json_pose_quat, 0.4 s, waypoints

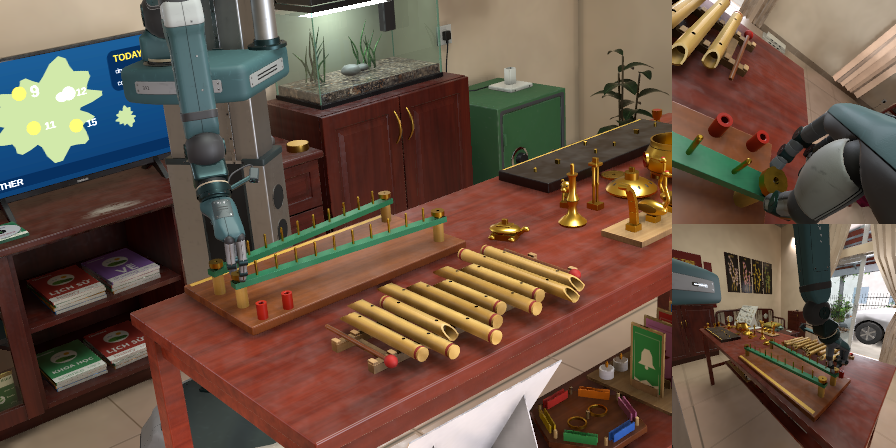R 487 309 872, 0 0 -100, 83 56 0, 9, tips 9 30 124, 21 63 125, 7 45 69. Base. Camera 1891 1069 1551, -87 -34 -36, -33 94 -10
{"arm": {"position": [0.487, 0.309, 0.872], "rotation": [0.001, -0.468, -0.884, 0.001], "gripper": 0.009, "thumb": [0.009, 0.030, 0.124], "index": [0.021, 0.063, 0.125], "middle": [0.007, 0.045, 0.069]}, "base": [0.000, 0.000, 0.000]}

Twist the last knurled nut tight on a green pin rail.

{"arm": {"position": [0.487, 0.308, 0.872], "rotation": [0.004, -0.469, -0.883, -0.001], "gripper": 0.010, "thumb": [0.017, 0.028, 0.123], "index": [0.015, 0.066, 0.125]}, "base": [0.000, 0.000, 0.001]}
